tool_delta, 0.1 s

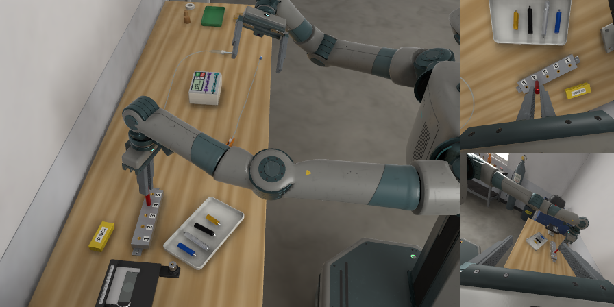R 86 688 1159, -15 39 -91, -94 -33 2, 128. L -221 917 866, -7 100 2, -41 -1 -91, 13. Camera 1007, 1 67 74, 100 -1 0

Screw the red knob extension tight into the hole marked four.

R501500500500500500500 L502501499500501571497
